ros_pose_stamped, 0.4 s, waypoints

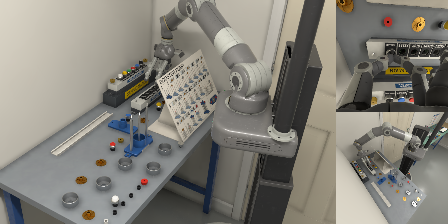R 467 -564 959, 4 6 -100, 33 94 7, 0, tips 0 -7 173, 30 117 162, 0 11 177, -30 117 162. Base. Camera 139 1292 1903, 13 -84 -53, -98 -19 6
pose: {position: {x: 0.4675, y: -0.5635, z: 0.9593}, orientation: {x: 0.166, y: 0.985, z: 0.032, w: 0.016}}
gripper: {position: 0.0000}
thumb: {thumb_x: 0.0000, thumb_y: -0.0068, thumb_z: 0.1735}
index: {index_x: 0.0303, index_y: 0.1173, index_z: 0.1625}
middle: {middle_x: 0.0000, middle_y: 0.0106, middle_z: 0.1765}
ring: {ring_x: -0.0303, ring_y: 0.1175, ring_z: 0.1624}
base: {forward: 0.0000, left: 0.0000, turn_left: 0.000}

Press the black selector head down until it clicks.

pose: {position: {x: 0.4591, y: -0.5562, z: 0.9355}, orientation: {x: 0.163, y: 0.986, z: 0.037, w: 0.007}}
thumb: {thumb_x: 0.0000, thumb_y: -0.0055, thumb_z: 0.1741}
index: {index_x: 0.0303, index_y: 0.1174, index_z: 0.1624}
middle: {middle_x: 0.0000, middle_y: 0.0016, middle_z: 0.1753}
ring: {ring_x: -0.0303, ring_y: 0.1176, ring_z: 0.1623}
base: {forward: 0.0000, left: 0.0000, turn_left: 0.001}
